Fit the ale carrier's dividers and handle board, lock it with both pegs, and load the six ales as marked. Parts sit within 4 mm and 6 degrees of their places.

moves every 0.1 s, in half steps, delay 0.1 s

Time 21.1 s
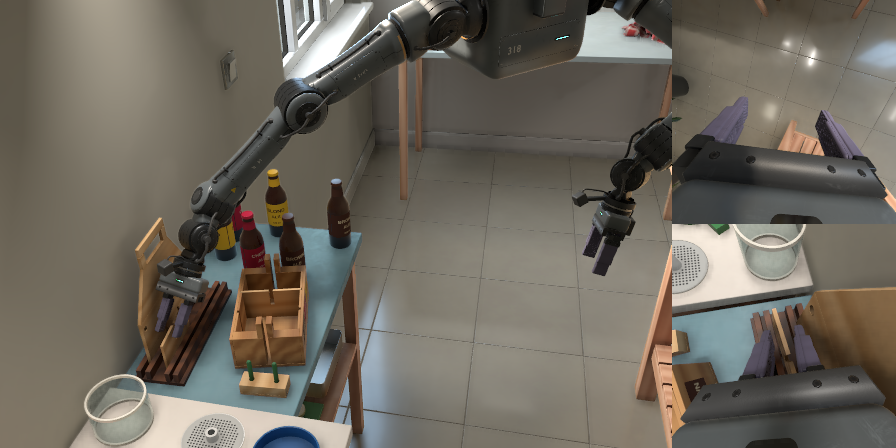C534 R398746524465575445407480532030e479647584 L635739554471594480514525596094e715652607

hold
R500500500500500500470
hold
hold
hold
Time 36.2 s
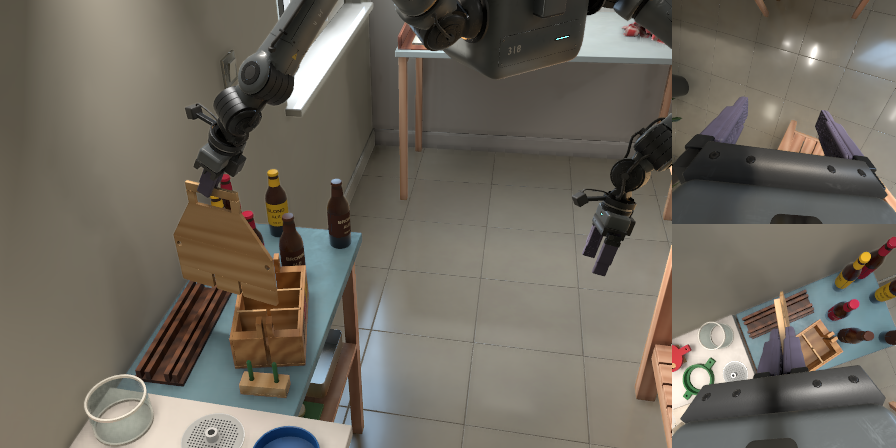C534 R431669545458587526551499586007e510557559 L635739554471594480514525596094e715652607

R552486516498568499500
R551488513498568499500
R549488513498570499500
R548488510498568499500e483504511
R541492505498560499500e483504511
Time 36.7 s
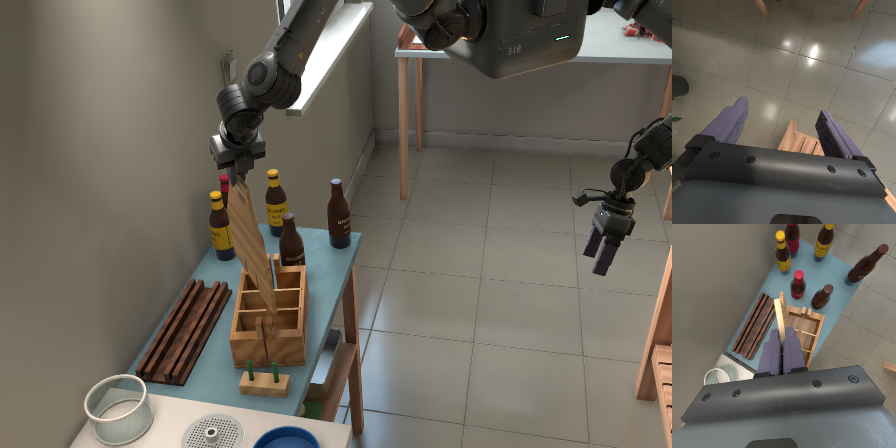C534 R446666550483587546593500536007e507558561 L635739554471594480514525596094e715652607

R530498501497550501500
R517504500497530501500
R504508500500512500500
R500508500
R500506500
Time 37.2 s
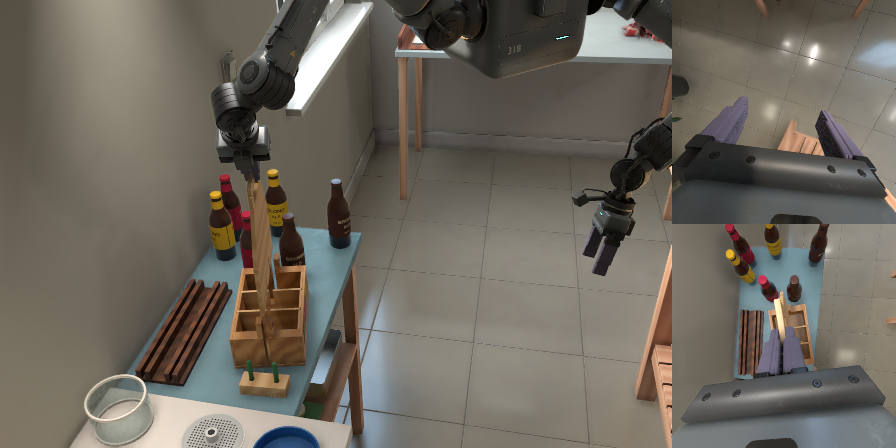C534 R453666551501588548600500499007e503559563 L635739554471594480514525596094e715652607

R500506500
R498506499
hold
hold
hold
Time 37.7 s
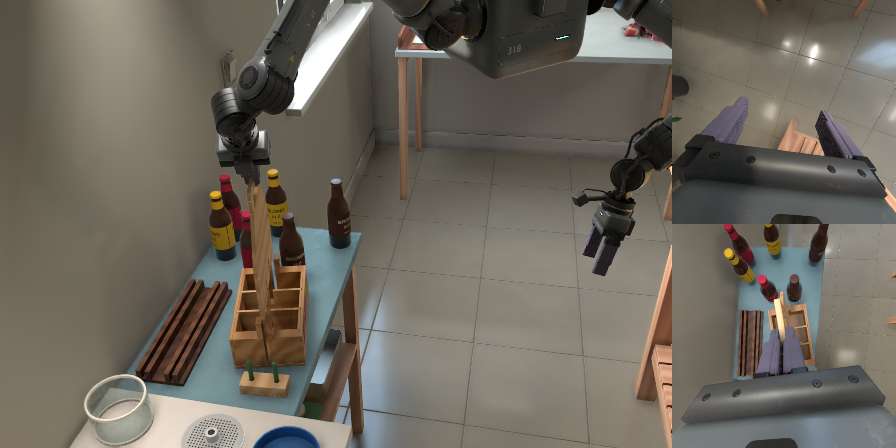C534 R453668551501588548600500499007e502560563 L635739554471594480514525596094e715652607

R501500498
R501502498
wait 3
R501500498
R501502498
R500506500
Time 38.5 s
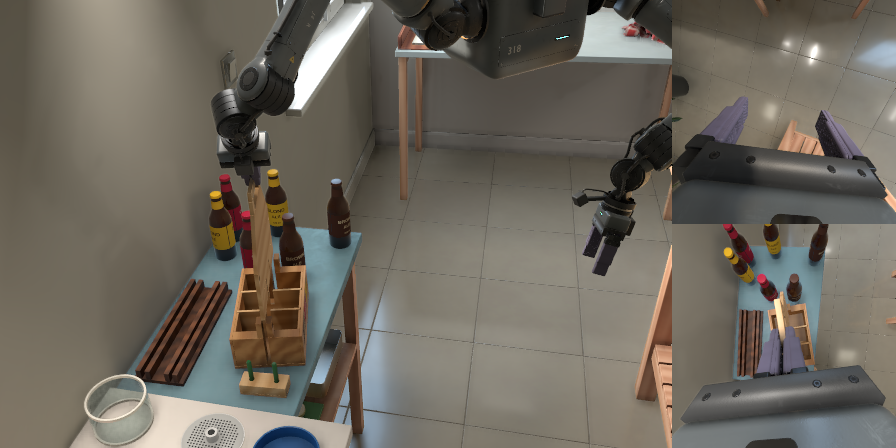C534 R453668550501588548600500499007e502561563 L635739554471594480514525596094e715652607

R500508500
R500510500
R498510499
R500512500
R502500501
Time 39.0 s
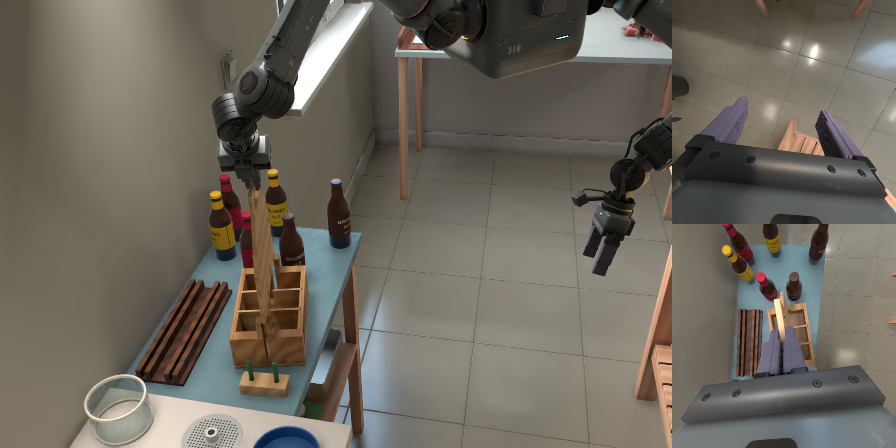C534 R453670550501588548600500499007e501562563 L635738554471594480514525596094e715652607

hold
hold
hold
hold
hold
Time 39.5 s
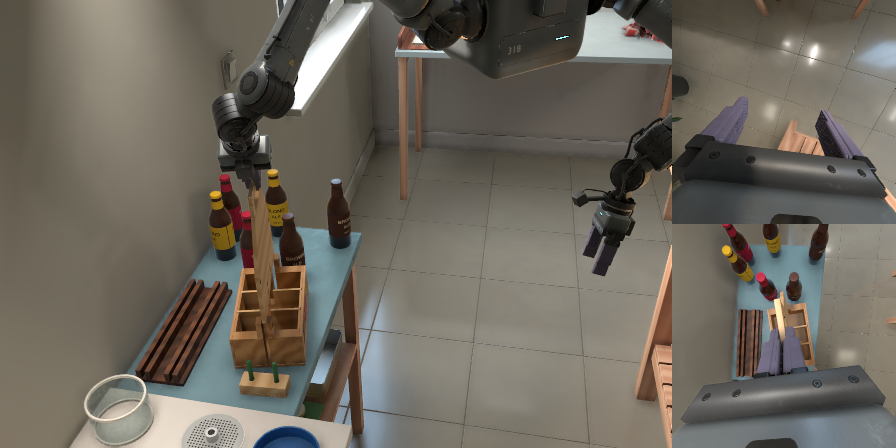C534 R453670550501588548600500499007e501562563 L635739554471594480514525596094e715652607

hold
R496500499
R494500500
R497500501
R504500500
R507502498
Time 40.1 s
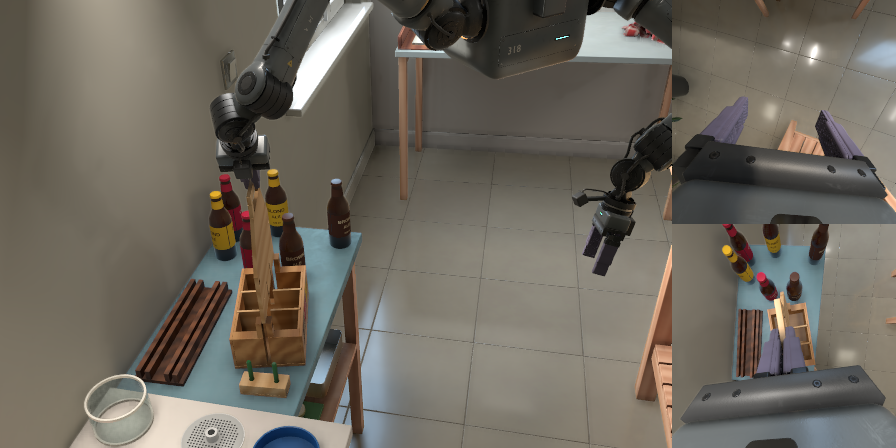C534 R452670550501588548600500499007e501562562 L635739554471594480514525596094e715652607

R506502500
hold
R498504499
R497506501
R500508500
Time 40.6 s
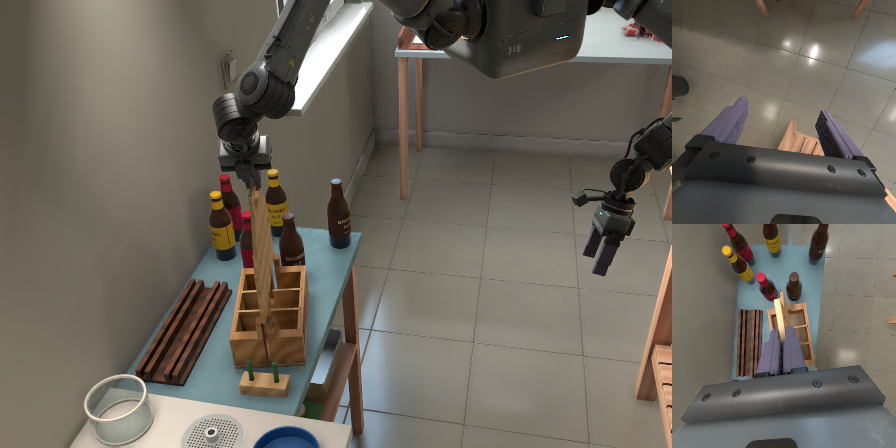C534 R453670550501588548600500499007e501562563 L635739554471594480514525596094e715652607

R500514500
R502500501
hold
hold
hold
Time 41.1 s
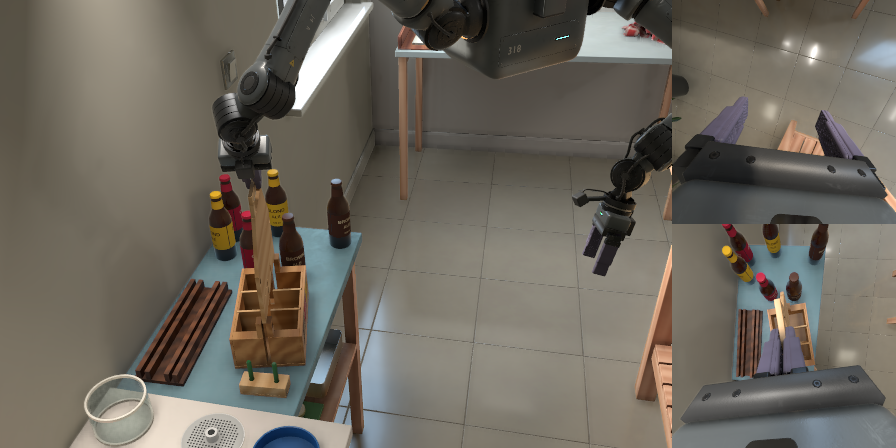C534 R453670550500588548600500499007e501562563 L635739554471594480514525596094e715652607

hold
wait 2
R503500499
R506500500
R504502500
R498502499
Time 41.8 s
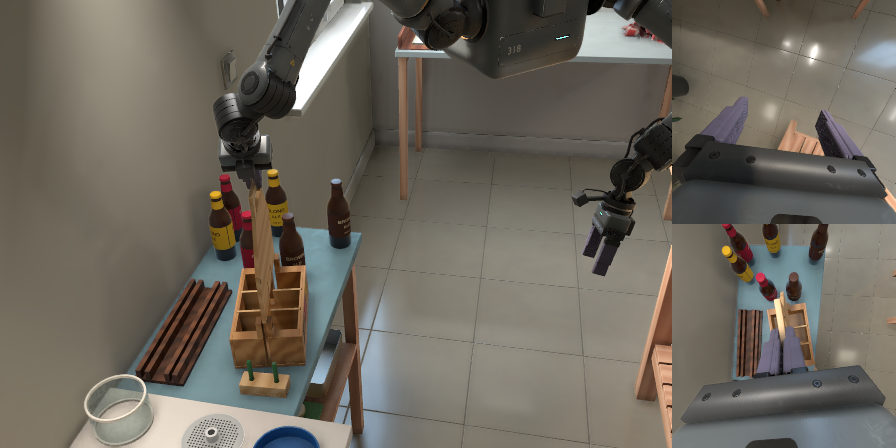C534 R453670550500588548600500499007e501561563 L635739554471594480514525596094e715652607

R492502499
R489502500
hold
R502504501
R504506500
